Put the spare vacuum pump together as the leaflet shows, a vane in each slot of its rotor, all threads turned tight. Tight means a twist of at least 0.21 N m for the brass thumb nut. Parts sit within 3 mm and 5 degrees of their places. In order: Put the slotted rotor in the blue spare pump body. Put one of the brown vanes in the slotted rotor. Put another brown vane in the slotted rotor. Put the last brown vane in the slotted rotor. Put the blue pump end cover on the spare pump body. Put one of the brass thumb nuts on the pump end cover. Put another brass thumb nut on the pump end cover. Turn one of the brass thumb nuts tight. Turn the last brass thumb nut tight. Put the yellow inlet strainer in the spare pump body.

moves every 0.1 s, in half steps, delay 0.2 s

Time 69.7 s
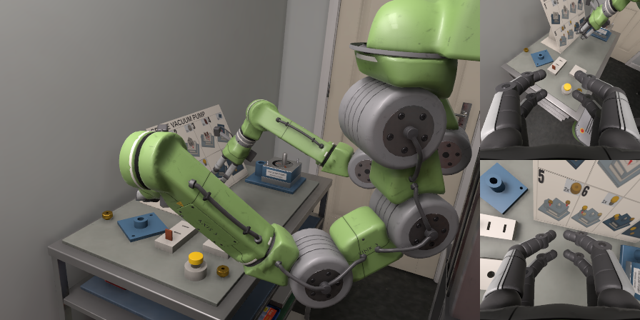C521 R487621528452581533532481593010t519487647i518513646m482513646r482487646e587590481 L470586430494556583599495510044t518530646i518470647m482470647r482530647e536596386

R434518387498506533500
R437520387496506532500
R441524390498506530500
R448526398496504529500
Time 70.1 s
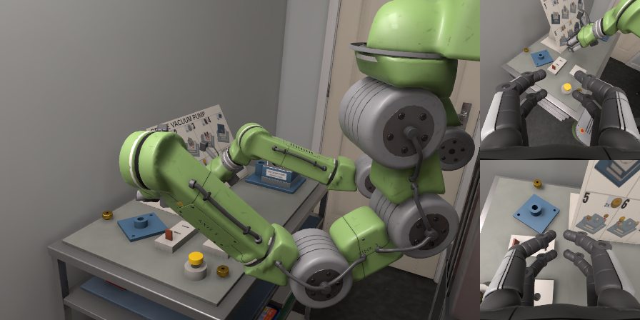C521 R472625504437569536541490591010t519487647i518513646m482513646r482487646e588594477 L470586430494556583599495510044t518530646i518470647m482470647r482530647e536596386

R460530419497502525500
R471532444497502518500
R481532476497500510500
R490526497
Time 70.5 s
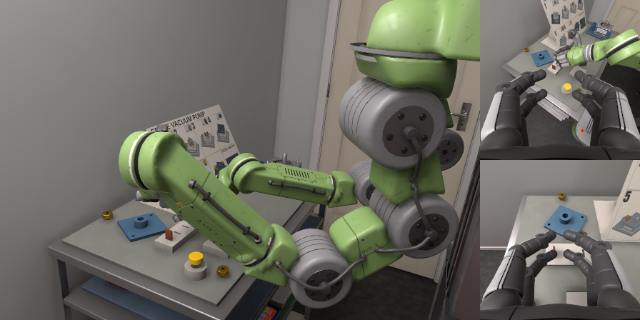C521 R463631487428559537544499590010t519487647i518513646m482513646r482487646e585598474 L470586430494556583599495510044t518530646i518470647m482470647r482530647e536596386

R498516506
hold
R502498501
hold
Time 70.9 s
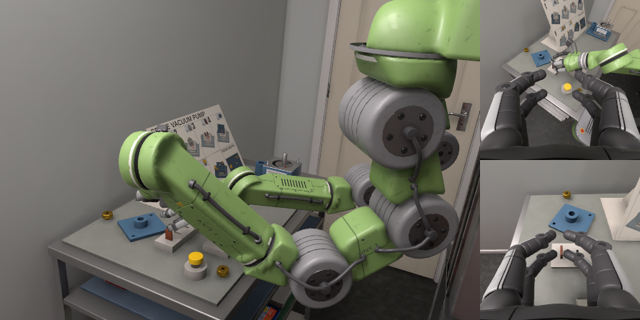C521 R461635486426557536544500590010t519487647i518513646m482513646r482487646e584600474 L470586430494556583599495510044t518530646i518470647m482470647r482530647e536596386

R502500501e497488500
R495512506501502498500e493490500
R492522511
R490526510
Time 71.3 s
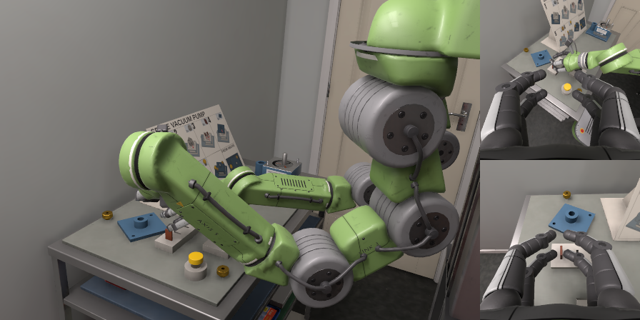C521 R460635487427558536544500590010t519487647i518513646m482513646r482487646e583598474 L470585430494555583599495510044t518530646i518470647m482470647r482530647e536595386

R491522506
R492520504
R496516505t500503500i500498500m500498500r500502500
R498506503t500506500i500495500m500496500r500504500
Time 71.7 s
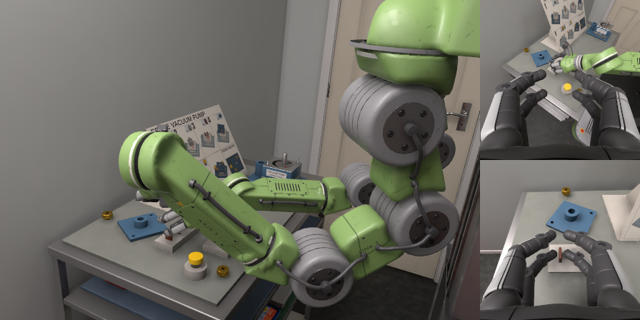C521 R458641488427558537545500589010t519487647i518513646m482513646r482487646e580599474 L470586430494556583599495510044t518530646i518470647m482470647r482530647e536596386

hold
Rt500506500i500495500m500495500r500505500
Rt500504500i500495500m500495500r500505500
Rt500501500i500497500m500499500r500501500
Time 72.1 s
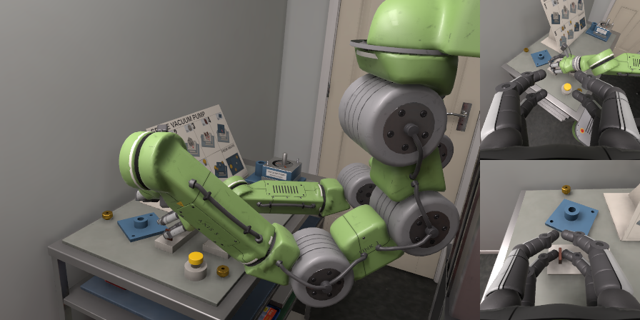C521 R457642489427558537545500589000t519493647i518509647m482510647r482490647e580599474 L470586430494555583599495510044t518530646i518470647m482470647r482530647e536596386

Rt500508495i500489494m500488494r500512494
Rt500511493i500484491m500483491r500517491
Rt500504498i500495497m500494497r500506497
Rt500502499i500497499m500496498r500504498
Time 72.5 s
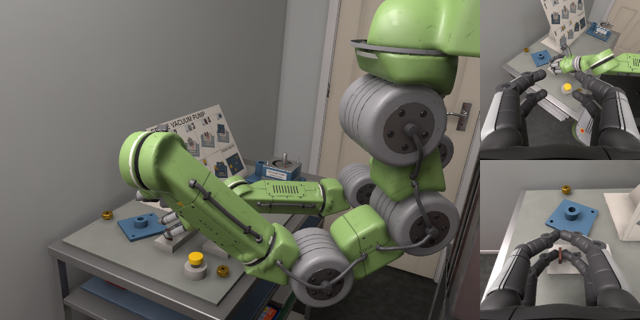C521 R457642489427558537545500589000t519495646i518506646m482508646r482492646e580599474 L470586430494556583599495510044t518530646i518470647m482470647r482530647e536596386

Rt500501499i500498499
hold
hold
R503500502
R505500504
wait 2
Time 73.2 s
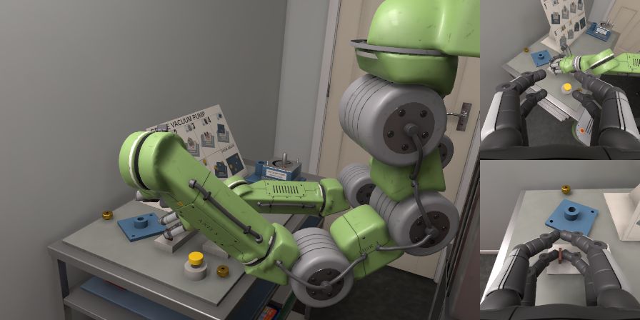C521 R458642489427558537545500589000t519494646i518507646m482509646r482491646e580599474 L470586430494555583599495510044t518530646i518470647m482470647r482530647e536596386

hold
R502490501
R502478501
R502470501
R505470504503500500500
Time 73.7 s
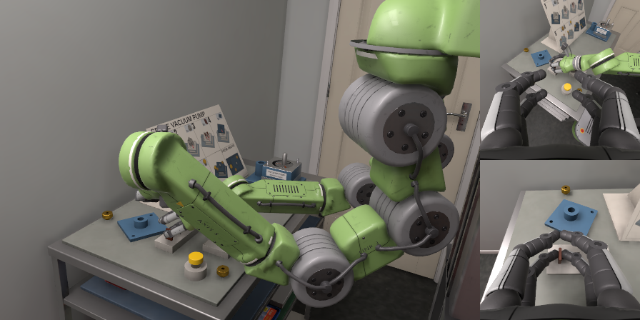C521 R458640489427558537545500589000t519494646i518507646m482509646r482491646e580599474 L470586430494555583599495510044t518530646i518470647m482470647r482530647e536596386

R507464518515492489500
R514460535530484472500
R531454555545472456500
R552450571556464444500
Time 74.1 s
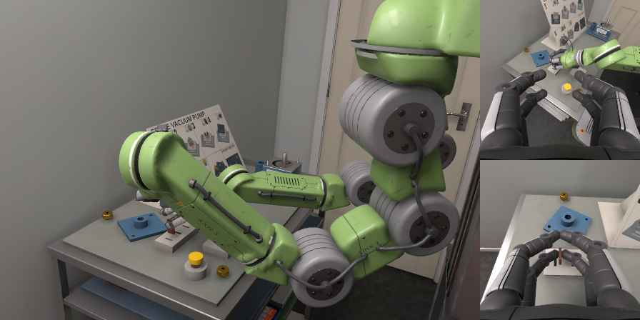C521 R459633493430560539539486591000t519494646i518507646m482509646r482491646e580596474 L470586430494555583599495510044t518530646i518470647m482470647r482530647e536596386

R567450581560456435500t500503499
R574452589560450428500
R576456593557446423500
R578462594552444419500
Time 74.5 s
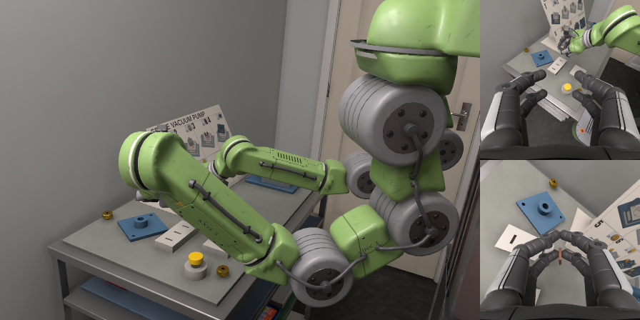C521 R472623509446570547494441581000t519494646i518507646m482509646r482491646e582591477 L470586430494555583599495510044t518530646i518470647m482470647r482530647e536596386

R576466595546442417500
R575468597540442418500
R574472599534440416500
R573474600528438414500
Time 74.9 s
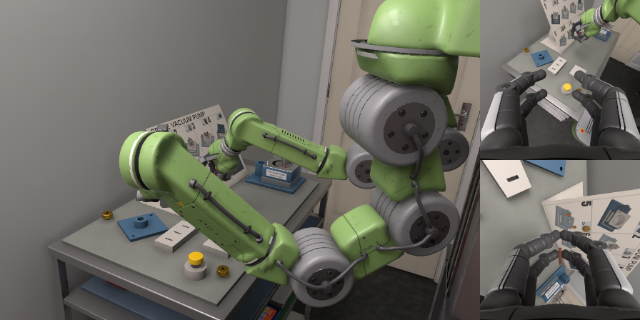C521 R488616529468578554431442543000t519494646i518507646m482509646r482491646e581586480 L470586430494555583599495510044t518530646i518470647m482470647r482530647e536596386

R573476603522438412500
R573478603518436411500
R570480604511436411500
R570484604503436411500
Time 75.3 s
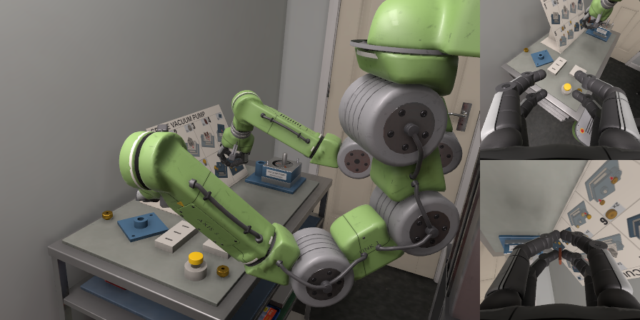C521 R505611553495581559401501489000t519494646i518507646m482509646r482491646e577582485 L470586430494556583599495510044t518530646i518470647m482470647r482530647e536596386

R571486606496438410500
R571490606492438410500
R568490607485438412500
R568494607478438412500
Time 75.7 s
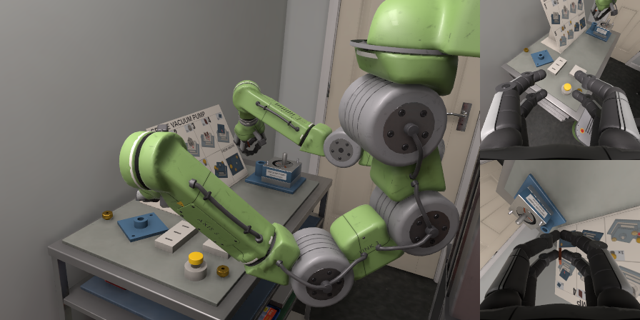C521 R520609575520578559435555448000t519494646i518507646m482509646r482491646e571579495 L470586430494556583599495510044t518530646i518470647m482470647r482530647e536596386

R571498606472440413500
R572502605467442414500
R574508602461444414500
R576516595457448417500
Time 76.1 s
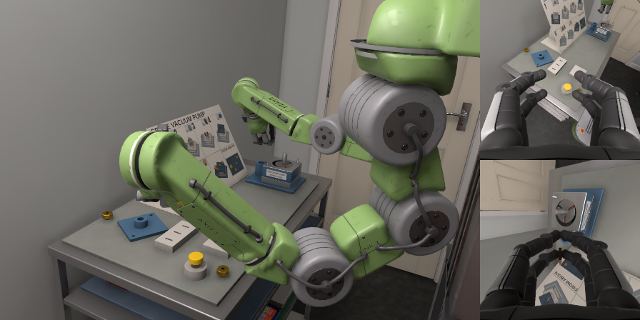C521 R533609594540573555494562422000t519494646i518507646m482509646r482491646e565575508 L470586430494556583599495510044t518530646i518470647m482470647r482530647e536596386

R579526575455452425500
R578532549456460435500i500496498
R567536517462468447500
R550534492471476459500
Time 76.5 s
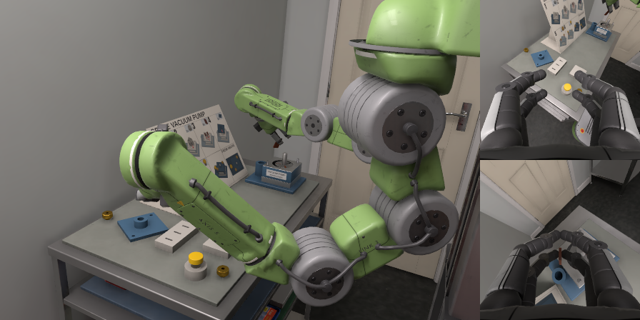C521 R550614610560563550547522415000t519494646i518507646m482509646r482491646e562573520 L470586430494556583599495510044t518530646i518470647m482470647r482530647e536596386

R528532486482486477500i500497499
R510526490494494491500
R501520496t500502499
R500516500
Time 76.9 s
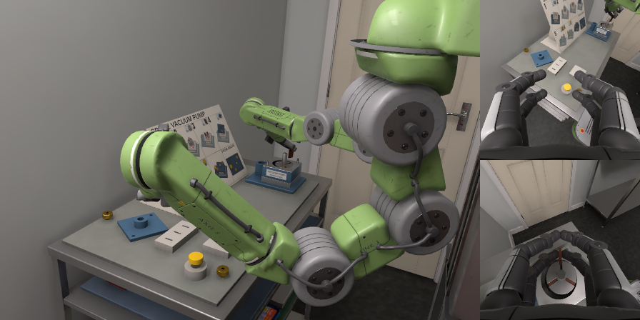C521 R557620609566558548559499419000t519494646i518507646m482509646r482491646e564576520 L471585430494556583599495510044t518530646i518470647m482470647r482530647e536596386

hold
hold
hold
hold
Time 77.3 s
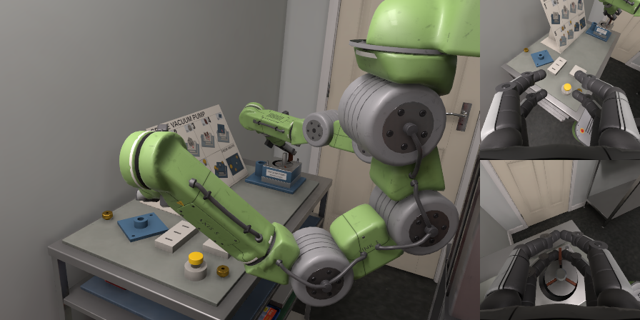C521 R556623609566558548559499420000t519494646i518507646m482509646r482491646e564577520 L471586430494556583599495510044t518530646i518470647m482470647r482530647e536596386

hold
hold
R501498496t500503499
R499498494
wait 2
